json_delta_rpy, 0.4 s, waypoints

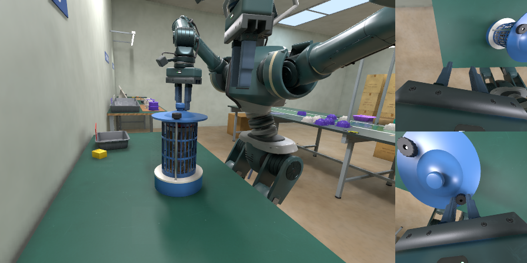R 375 89 251, 0 0 -100, 61 -79 0, 23. L 351 383 333, 0 0 -100, -26 -97 0, 40. Base. Camera 554 698 320, -35 -91 -24, -94 35 4

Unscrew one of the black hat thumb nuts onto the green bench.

{"right": {"position": {"x": -1.4, "y": 0.4, "z": 0.0}, "rotation": {"roll": -0.5, "pitch": -0.1, "yaw": 48.6}, "grip": 0.00}, "left": {"position": {"x": -0.1, "y": 0.1, "z": 0.0}, "rotation": {"roll": 0.0, "pitch": 0.0, "yaw": 0.1}}, "base": {"forward": -0.1, "left": 0.0, "turn_left": 0.0}}
